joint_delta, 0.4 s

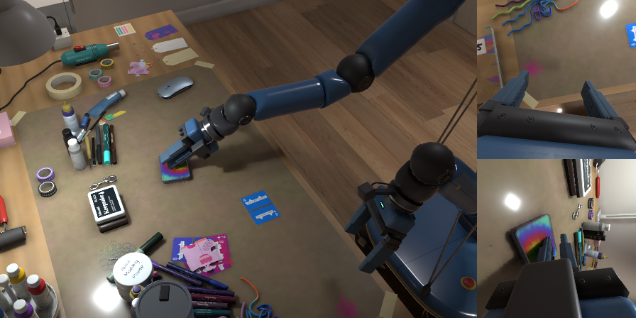R joints 3 45 50 -12 -40 -75, 861 -282 36, 81 -17 -56, 55 -12 83, 16. L joints -4 25 112 1 -106 162, 622 178 99, 50 -4 -86, -34 -93 -15, 94. Torso joints 488. Camera 1086 613 944, -30 -64 -71, -90 44 -1

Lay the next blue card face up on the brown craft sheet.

R498467560505473494501
